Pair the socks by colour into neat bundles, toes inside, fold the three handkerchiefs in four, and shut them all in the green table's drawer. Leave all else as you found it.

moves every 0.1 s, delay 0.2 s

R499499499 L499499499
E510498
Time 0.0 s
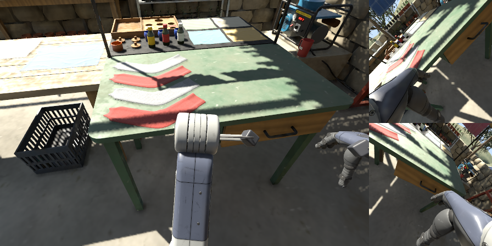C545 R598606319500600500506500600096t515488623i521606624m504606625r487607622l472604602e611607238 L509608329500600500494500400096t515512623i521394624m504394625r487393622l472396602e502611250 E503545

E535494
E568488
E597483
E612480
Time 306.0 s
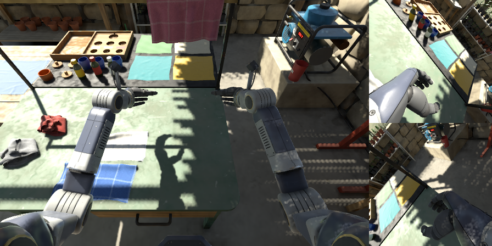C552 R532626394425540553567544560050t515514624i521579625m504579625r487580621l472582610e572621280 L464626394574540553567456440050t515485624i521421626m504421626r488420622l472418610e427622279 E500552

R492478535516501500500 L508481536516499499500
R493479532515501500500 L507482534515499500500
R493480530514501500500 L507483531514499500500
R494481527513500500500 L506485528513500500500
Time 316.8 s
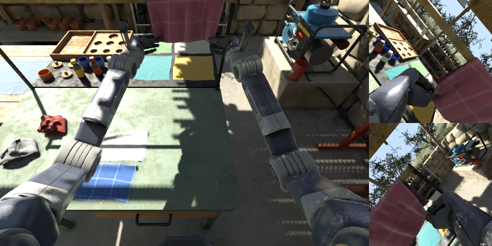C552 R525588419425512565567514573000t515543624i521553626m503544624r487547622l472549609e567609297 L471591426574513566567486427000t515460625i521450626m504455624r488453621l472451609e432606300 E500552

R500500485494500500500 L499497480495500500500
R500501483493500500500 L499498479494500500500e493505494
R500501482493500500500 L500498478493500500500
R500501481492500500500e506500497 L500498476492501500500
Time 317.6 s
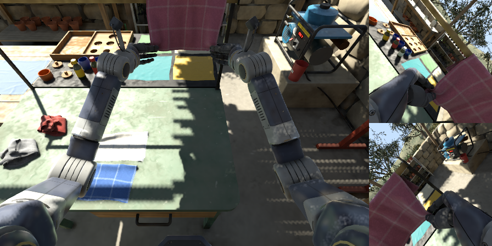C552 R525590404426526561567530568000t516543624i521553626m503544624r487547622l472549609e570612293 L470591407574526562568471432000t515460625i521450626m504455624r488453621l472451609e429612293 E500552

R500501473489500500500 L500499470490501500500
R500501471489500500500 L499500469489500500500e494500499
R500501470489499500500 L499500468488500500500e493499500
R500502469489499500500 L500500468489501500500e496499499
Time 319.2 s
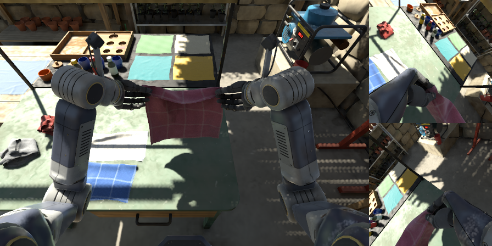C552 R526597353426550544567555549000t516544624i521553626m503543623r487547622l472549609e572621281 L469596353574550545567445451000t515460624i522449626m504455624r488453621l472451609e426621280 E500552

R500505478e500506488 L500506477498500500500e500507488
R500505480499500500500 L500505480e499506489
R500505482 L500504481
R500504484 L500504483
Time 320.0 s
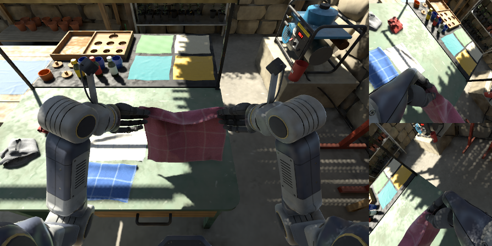C552 R526601339426551543567557548000t516544624i521553626m503543623r487547622l472549609e570626272 L469601338574551544567443452000t515460624i522449626m504455624r488453621l472451609e429627270 E500552

hold
hold
L500499499
hold
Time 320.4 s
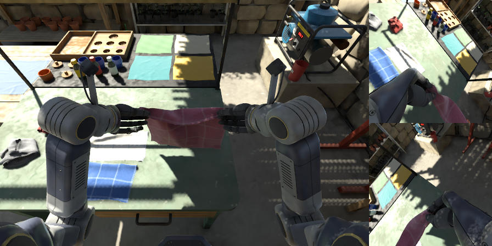C552 R526601338426551543567557548000t516544624i521553627m503543623r487547622l472549609e570626271 L469601338574551544567443453000t515460624i522449626m504455624r488453621l472451609e429627270 E500552

hold
hold
B498500500
B489500500
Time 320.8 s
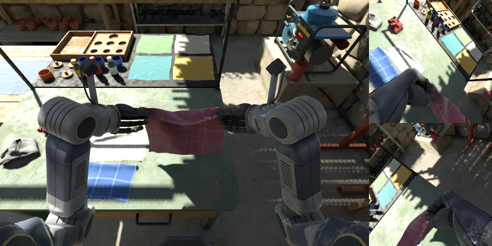C552 R526601338426551543567557548000t516544624i521553627m503543623r487547622l472549609e570626271 L469601338574551544567443452000t515460624i522449626m504455624r488453621l472451609e429627270 E500552

B475501500
R500497495500500500500 B461501500
B451501500
B445501500
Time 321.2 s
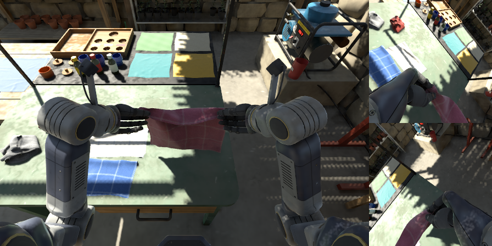C553 R526601337426552543567557548000t516544624i521553627m503543623r487547622l472549609e570626269 L469601337574551544567443453000t515460624i522449626m504455624r488453621l472451609e429627267 E500552

B445502500
R500501502 B450502500
B460501500
B473500500
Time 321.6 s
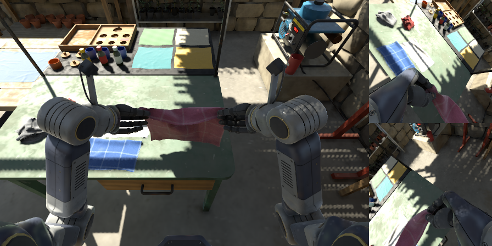C552 R526600339426551543567557548000t516544624i521553627m503543623r487547622l472549609e570626273 L469600339574551544567443452000t515460624i522449626m504455624r488453621l472451609e429627272 E500552

B487500500
hold
hold
hold
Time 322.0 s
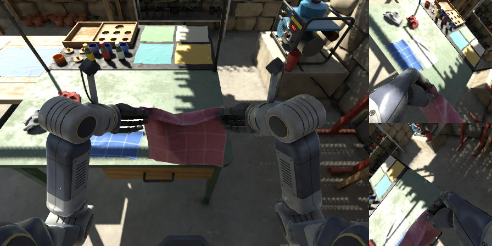C552 R526601339426551543567557548000t516544624i521553627m503543623r487547622l472549609e570626273 L469601339574551544567443452000t515460624i522449626m504455624r488453621l472451609e429627271 E500552

hold
R500498495
hold
hold
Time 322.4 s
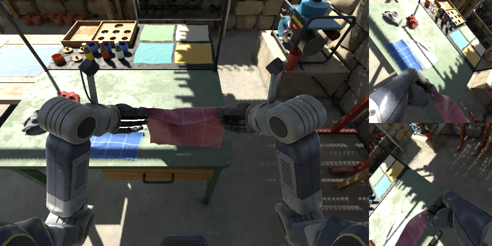C552 R526601338426551543567557548000t516544624i521553627m503543623r487547622l472549609e570626272 L469601338574551544567443452000t515460624i522449626m504455624r488453621l472451609e429627270 E500552

hold
hold
hold
hold
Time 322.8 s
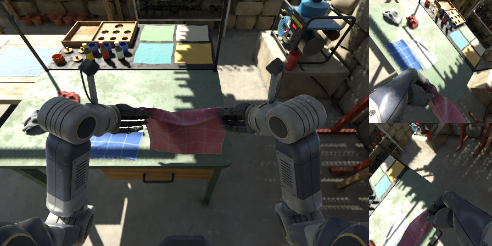C552 R526601339426551543567557548000t516544624i521553627m503543623r487547622l472549609e570626272 L469601338574551544567443453000t515460624i522449626m504455624r488453621l472451609e429627270 E500552

hold
hold
hold
hold
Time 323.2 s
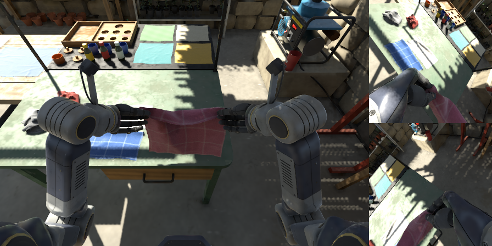C552 R526601338426551543567557548000t516544624i521553627m503543623r487547622l472549609e570626272 L469601338574551544567443452000t515460624i522449626m504455624r488453621l472451609e429627270 E500552

hold
hold
hold
hold
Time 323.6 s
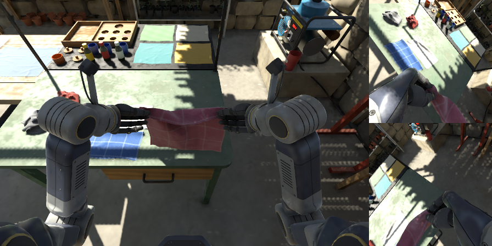C552 R526601338426551543567557548000t516544624i521553627m503543623r487547622l472549609e570626272 L469601338574551544567443452000t515460624i522449626m504455624r488453621l472451609e429627270 E500552

hold
hold
hold
hold
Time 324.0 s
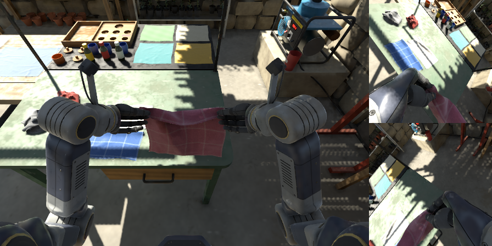C552 R526601338426551543567557548000t516544624i521553627m503543623r487547622l472549609e570626272 L469601338574551544567443452000t515460624i522449626m504455624r488453621l472451609e429627270 E500552

hold
hold
hold
hold
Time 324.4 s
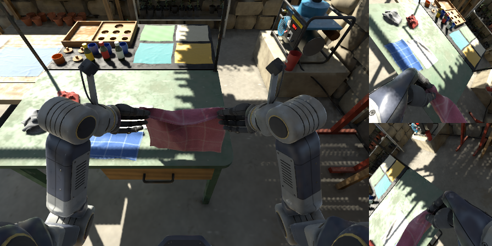C552 R526601338426551543567557548000t516544624i521553627m503543623r487547622l472549609e570626272 L469601338574551544567443452000t515460624i522449626m504455624r488453621l472451609e429627270 E500552

hold
hold
hold
hold
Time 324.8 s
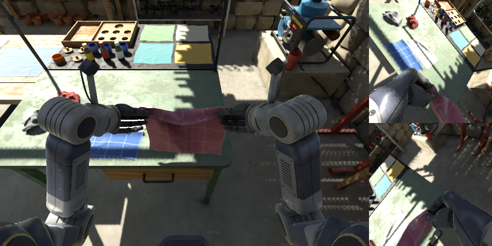C552 R526601338426551543567557548000t516544624i521553627m503543623r487547622l472549609e570626272 L469601338574551544567443452000t515460624i522449626m504455624r488453621l472451609e429627270 E500552

hold
hold
hold
hold
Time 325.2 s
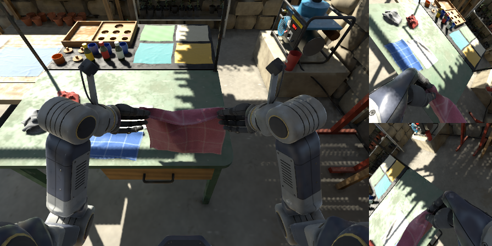C552 R526601338426551543567557548000t516544624i521553627m503543623r487547622l472549609e570626272 L469601338574551544567443452000t515460624i522449626m504455624r488453621l472451609e429627270 E500552

hold
hold
hold
hold
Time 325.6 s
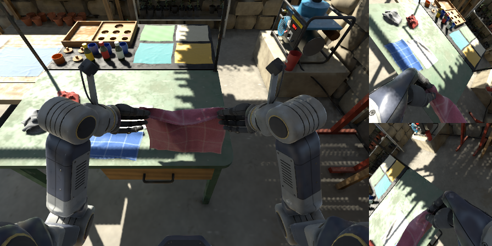C552 R526601338426551543567557548000t516544624i521553627m503543623r487547622l472549609e570626272 L469601338574551544567443452000t515460624i522449626m504455624r488453621l472451609e429627270 E500552

hold
R501503498 L501503498
R502507497 L502507496
R503510497 L502509495499500500500
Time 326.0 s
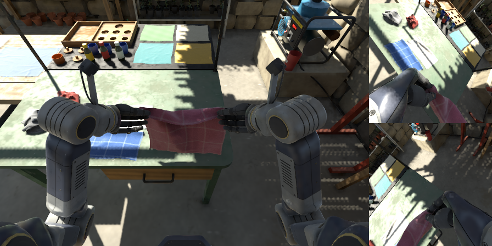C552 R526601338426551543567557548000t516544624i521553627m503543623r487547622l472549609e570626272 L469601338574551544567443452000t515460624i522449626m504455624r488453621l472451609e429627270 E500552

R503511497499500500500 L502510496
R502512498498500500500 L502512497499500500500
R502513498 L502514497498501500500
R502514498498500500500 L502515498498500500500
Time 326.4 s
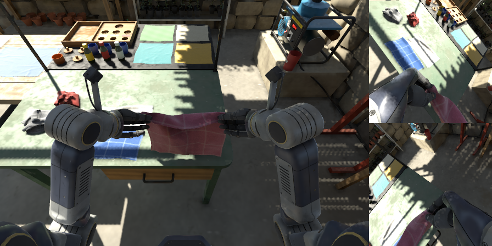C552 R527607338426552542567558547000t516544624i521553627m503543623r487547622l472549609e568629265 L470606337574551543567442453000t515460624i522449626m504455624r488453621l472451609e432630264 E500552

R501515499497500500500 L501516498497500500500
R500517500497500500500 L500517499496500500500
R500518500496500500500 L500517500496500500500
R500517501495500500500 L500517501496500500500
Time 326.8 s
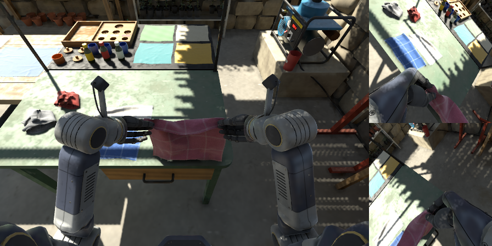C552 R528614338426554540567559545000t516544624i521553627m503543623r487547622l472549609e565631259 L471614336574553540567440456000t515460624i522449626m504455624r488453621l472451609e434632258 E500552

R500516503495500500500 L500516503495500500500
R500513508496500500500 L500514507495500501500
R500512513496500500500 L500512513496500501500
R500511517496501500500 L499511517496500500500
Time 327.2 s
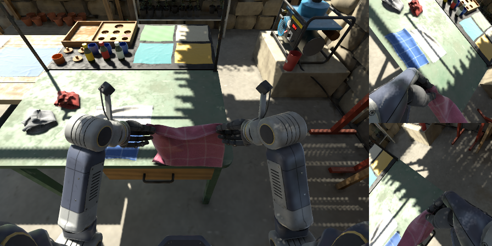C552 R528621340425556536567563541000t516544624i521553627m503543623r487547622l472549609e564632258 L471621338574556536567438460000t515460624i522449626m504455624r488453621l472451609e435632257 E500552

R500510519496501500500 L499510520496500500500
R500510519496500500500 L500510519496500500500
R501511518496500500500e509493516 L500511517496500500500e492494515
R500511516496500500500 L500512516496500500500e493494514
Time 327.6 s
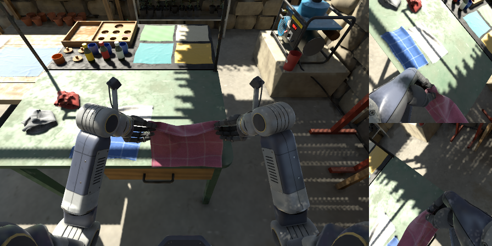C552 R528626347426558533567565537000t516544624i521553627m503543623r487547622l472549609e566630263 L471626346574559533567435463000t515460624i522449626m504455624r488453621l472451609e433630262 E500552

R501512516496500500500 L500511516496499500500e495494514
R500512515496500500500 L500511515496499500500
R500511515496500500500 L500512515496500500500
R500511515496500500500 L500511515496500500500
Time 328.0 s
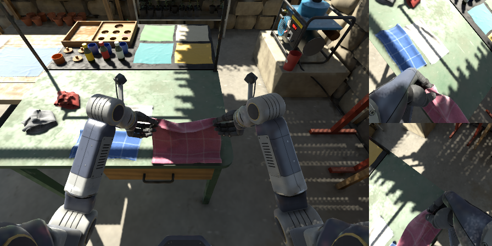C552 R528631355425560529567567533000t516544624i521554627m503543623r487547622l472549609e569627269 L471631353574560529567433468000t515460624i522449626m504456624r488453621l472451609e430628268 E500552

R500511515496501500500 L500511515496500500500
R500510514496501500500 L499510515496500500500
R500509514496500500500 L499510514496500500500
R500509513496500500500 L500509513497500500500
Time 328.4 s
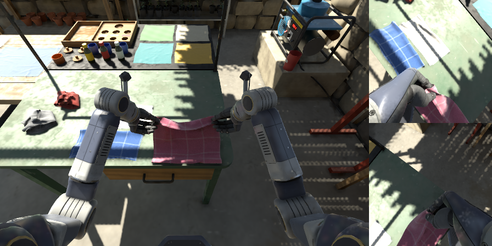C552 R528637362425562524567569527000t516544624i521554627m503543623r487547622l472549609e570624276 L471637361574562524567431473000t515459624i522449626m504456624r488453621l472451609e429624276 E500552

R500509512497500500500 L500509512497500500500
R500508512497500500500i498476489 L500508511497500500500
R501507511497500499500 L500507511497500500500
R500506510497500499500 L500507510497500500500
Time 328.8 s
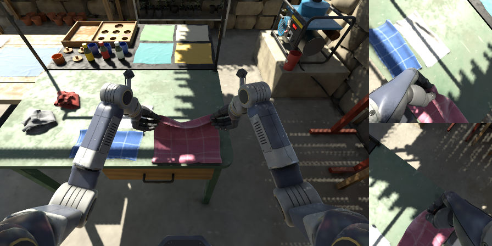C552 R528642368425563521566571523000t516544624i521554627m503543623r487547622l472549609e570621282 L471642367574563521567429477000t515459624i522449626m504456624r488453621l472451609e429622281 E500552

R500506509497500500500 L500506509497499500500
R500506507498500500500 L500505508498499500500
R500504506498501500500 L500504506498500500500
R501502503 L500502502
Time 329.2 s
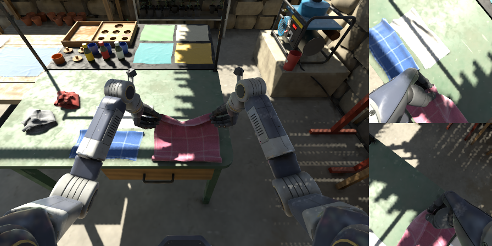C552 R528645373426565518567571521000t516545624i521554627m503543623r487547622l472549609e569618286 L471645372574564518567428480000t515459624i522449626m504456624r488453621l472451609e430619285 E500552

R500500500500500500500
R500499499
hold
hold
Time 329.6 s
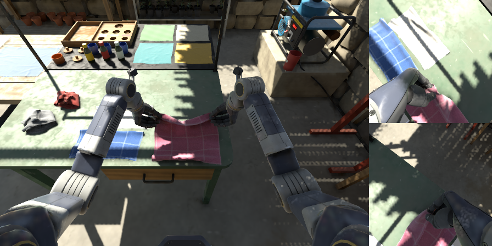C552 R528646374426565517567572519000t516545624i521554627m503543623r487547622l472549609e569617287 L471645372575564517567428481000t515459624i522449626m504456624r488453621l472451609e430618286 E500552

hold
L499500500
hold
hold
hold
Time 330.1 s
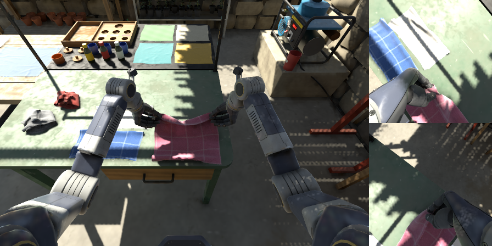C552 R528646374426565517567572519000t516545624i521554627m503543623r487547622l472549609e569617287 L471646373574564517567428481000t515459624i522449626m504456624r488453621l472451609e430618286 E500552

R500499501 L500500503
R500500504 L500500506
R500500507 L500500509
R500501508 L500500511
R500501508 L500500512
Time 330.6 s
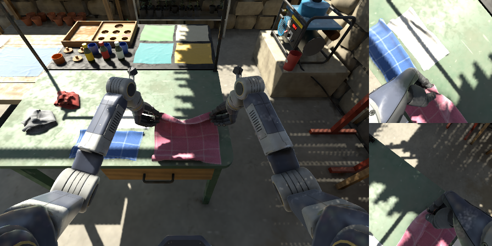C552 R528646375426565517567572519000t516545624i521554627m503543623r487547622l472549609e569616289 L471646375575564517567428481000t515459624i522449626m504456624r488453621l472451609e430617289 E500552

R500500508 L500500511
R500500507 L500499509
R500500505 L500500507
R500499502
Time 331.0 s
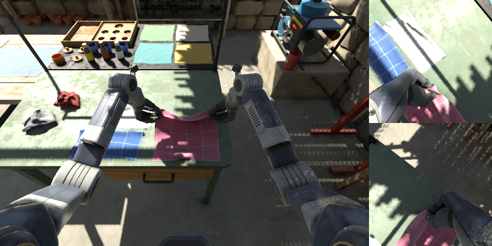C552 R528646379426565517567572519000t516545624i521554627m503543623r487547622l472549609e568614292 L471646380575564517567428481000t515459624i522449626m504456624r488453621l472451609e431614292 E500552

hold
L500499499
L500499499
L500499498
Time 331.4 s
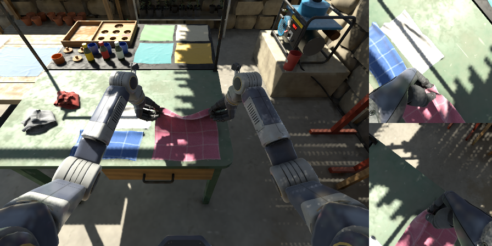C552 R528646381426565517567572519000t516545624i521554627m503543623r487547622l472549609e568613292 L471646382575564517567428481000t515459624i522449626m504456624r488453621l472451609e431613293 E500552

R501501496 L500500495e496500499
R501502492 L500502491
R502503489e505504494 L501503489
R502503487 L501503487
R502504486499500500500 L501503486
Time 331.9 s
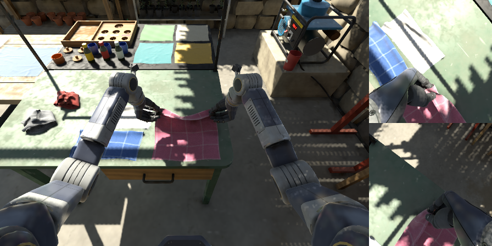C552 R528647379426565517567572519000t516545624i521554627m503543623r487547622l472549609e569615290 L471647379575564517567428481000t515459624i522449626m504456624r488453621l472451609e430614291 E500552

R502504485 L501504485499500500500
R502505484499500500500 L500505484
R501506483499500500500 L500505483499500500500
R500506482 L500505482499500500500
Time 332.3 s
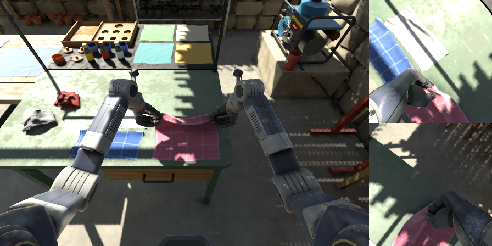C552 R529649373426565517567572519000t516545624i521554627m503543623r487547622l472549609e570619285 L471649374574565517567428482000t515459624i522449626m504456624r488453621l472451609e430618286 E500552

R501506481499500500500 L500506481499500500500
R501506481498500500500 L500506481498500500500
R500506481 L500506481
R501506481498500500500 L500507481499501500500
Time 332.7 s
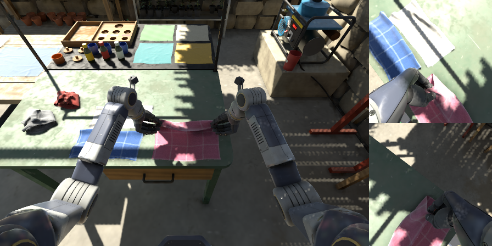C552 R530652365426565516567572517000t516545624i521554627m503543623r487547622l472549609e569623279 L471652366574565516567428483000t515459624i522449626m504456624r488453621l472451609e430622280 E500552

R501507481 L500508481498501500500
R500508482499500500500 L500508482
R500508483498500500500 L500508483499500500500
R500508484 L500508483498500500500
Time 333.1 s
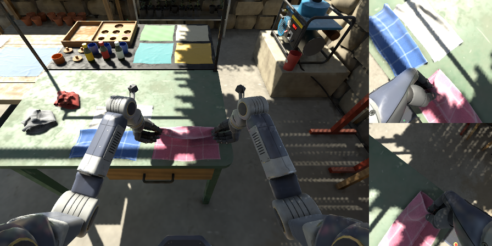C552 R530655357426565514567573516000t516545624i521554627m503543623r487547622l472549609e568627272 L471655358574565514567427484000t515459624i522449626m504456624r488453621l472451609e431626273 E500552

R501509485 L500509484
R501509485499500500500 L500509486499500500500
R500508486 L499509487499500500500
R500508488499500500500 L499508488
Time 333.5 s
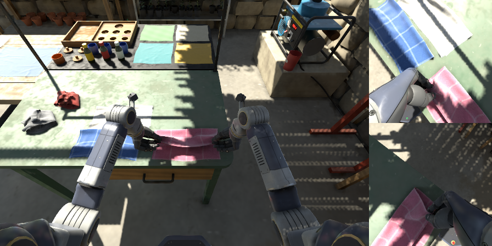C552 R530659350426566513567573514000t516545624i521554627m503543623r487547622l472549609e566629265 L471659351574565513567427486000t515459624i522449626m504456624r488453621l472451609e433629267 E500552

R501507489499500500500 L500508489499500500500
R500507491 L500507491
R500506493499500500500 L499505492
R500503495 Le497500498
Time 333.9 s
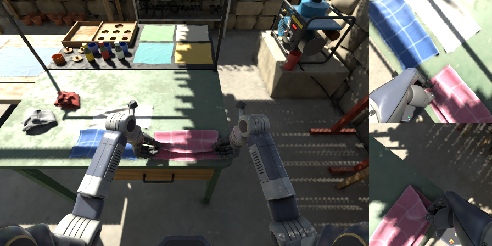C552 R530663345426566512567573513000t516545624i521554627m503543623r487547622l472549609e564631260 L471663346575566512567427487000t515459624i522449626m504456624r488453621l472451609e434631262 E500552

hold
hold
L500500499
hold
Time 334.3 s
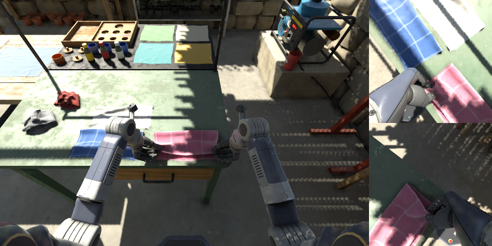C552 R530664344426566512567573513000t516545624i521554627m503543623r487547622l472549609e564631260 L471664345574566512567427487000t515459624i522449626m504456624r488453621l472451609e434631261 E500552

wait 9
R501500497 L500500496
R501500494 L500500493
R501500493 L499500492
R501500493 L499500493
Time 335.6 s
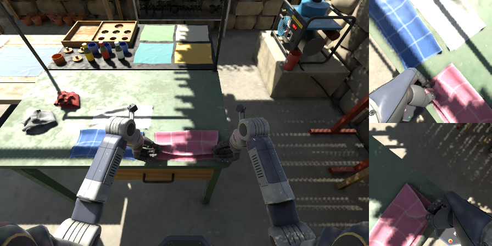C552 R530664344426566512567573513000t516545624i521554627m503543623r487547622l472549609e564631259 L471664345574566512567427487000t515459624i522449626m504456624r488453621l472451609e434631260 E500552

L500500495
hold
hold
hold
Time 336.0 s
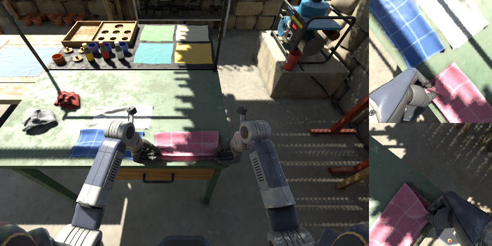C552 R531664342426566512567573513000t516545624i521554627m503543623r487547622l472549609e563632257 L471665342574566512567427487000t515459624i522449626m504456624r488453621l472451609e435632258 E500552

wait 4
Rt503528484i498478490m501496497r500501500l500501500 Lt504468483i497520490m500504497r500498501l500499501
Rt501513493i499490495m500504500r500508500l499506501 Lt502483492i499508496m500495500r499492501l498493501
Rt500493499i500507499m500517502r499514500l500515501 Lt501504499i499491501m500485502r500487501l499485501
Rt499483502i500512500m500519503r500516500l500517500 Lt500513500i499486500m500482502r500486500l500483500
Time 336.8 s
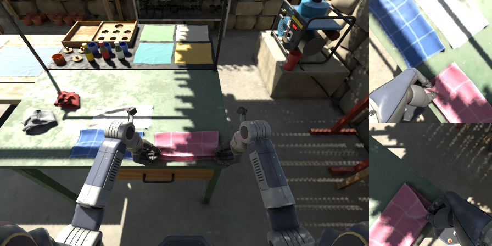C552 R531664342426566512567573513000t516545624i521554627m503543623r487547622l472549609e563632257 L471665342574566512567427487000t515459624i522449626m504456623r488453621l472451609e435632258 E500552

Rt499481502i500513499m500518502r501508499l501513500 Lt500516501i499483500m500483501r501491499l501489500
Ri500508500m501511501r501507500l501506499 Li499490499r500492499l501494499
Rt500496500i500502499m501505500 Lt500504500i500497499m500496500
Ri500499500 Li500502499
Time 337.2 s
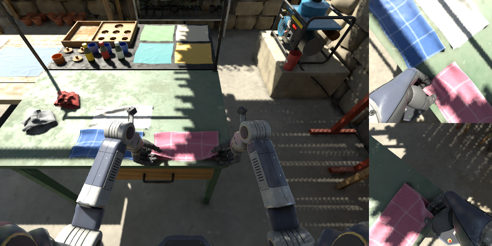C552 R531664342426566512567573513020t515529624i521566626m503563625r488562621l472567610e563632257 L471665342574566512567427487020t515470624i521434626m504436625r488438621l472434610e435632258 E500552

Rl500501500 Lt500499500i500502500
Rt500501500 Lm500501500
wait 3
R506499499 L494499499
R513499499e505499499 L488499499
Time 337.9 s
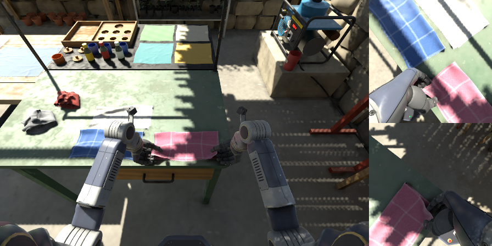C552 R531664342426566512567573513023t515528624i521566625m504566625r488566622l473568609e563632257 L471665342574566512567427487022t515472624i521435625m504435625r487434621l472432609e435632258 E500552

R516498499 L484498499
R517498499 L483497499
R516497499 L484496499
R515495499 L485495499
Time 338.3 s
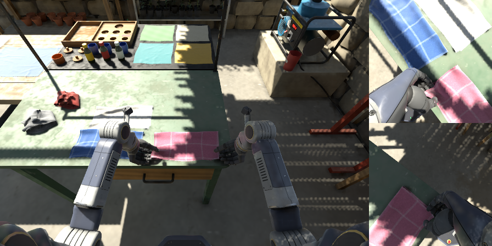C552 R536664342426566512567573513023t515528624i521566625m504566625r488566622l473568609e564632256 L465664342574566512567427487022t515472624i521435625m504435625r487434621l472432609e434632257 E500552

R512491499 L487491499
R510487499 L489487498
R508483499 L492484498
R506481498 L494482498
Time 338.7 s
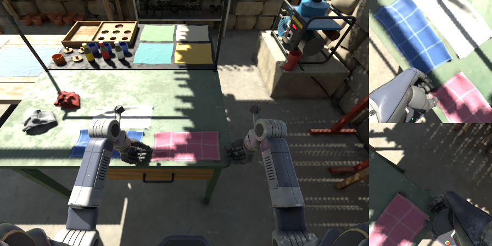C552 R542661342426566512567573513023t515528624i521566625m504566625r488566622l473568609e566631257 L459661342574566512567427487022t515472624i521435625m504435625r487434621l472432609e433632257 E500552

R504482498 L496482498
R502485498 L498485498
R500491499 L499491498
R500497499
